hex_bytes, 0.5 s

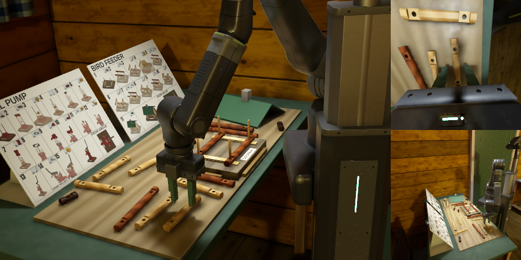R -67 612 1021, 0 100 0, 87 0 -50, 40. Base. Camera 669, -2 39 92, 100 6 0

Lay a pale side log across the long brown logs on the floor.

7FA810945800800800A26800800800
